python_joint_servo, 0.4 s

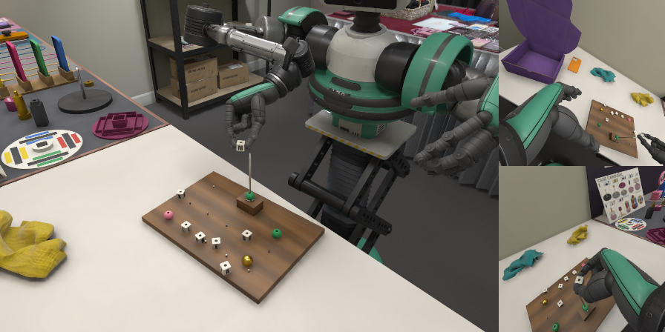R joints 112 26 -92 121 -131 100 -20, 500 11 182, 58 42 -69, 59 -81 0, 5, tips 15 32 124, 16 58 125, 7 45 63, -10 42 56, -22 42 51. L joints 26 70 30 122 90 -92 89, 425 315 301, 30 -76 -58, -80 -53 29, 96, tips 15 12 123, 21 -106 124, 4 -106 125, -13 -107 122, -28 -104 102. Torso joints 246. Camera 932 464 557, -58 -58 -57, -70 71 0
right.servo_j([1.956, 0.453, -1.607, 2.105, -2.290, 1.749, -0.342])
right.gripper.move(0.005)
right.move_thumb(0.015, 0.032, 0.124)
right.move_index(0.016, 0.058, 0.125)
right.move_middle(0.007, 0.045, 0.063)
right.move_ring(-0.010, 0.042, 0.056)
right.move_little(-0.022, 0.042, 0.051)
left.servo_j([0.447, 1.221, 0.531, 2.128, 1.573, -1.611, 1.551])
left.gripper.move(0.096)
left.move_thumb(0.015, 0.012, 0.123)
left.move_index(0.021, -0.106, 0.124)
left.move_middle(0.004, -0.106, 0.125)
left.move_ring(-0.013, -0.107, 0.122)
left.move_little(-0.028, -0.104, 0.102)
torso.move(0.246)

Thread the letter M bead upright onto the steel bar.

right.servo_j([2.057, 0.215, -1.676, 1.922, -2.095, 1.949, -0.062])
right.gripper.move(0.000)
right.move_thumb(0.016, 0.043, 0.121)
right.move_index(0.018, 0.048, 0.121)
right.move_little(-0.021, 0.042, 0.051)
left.servo_j([0.447, 1.221, 0.530, 2.128, 1.573, -1.610, 1.551])
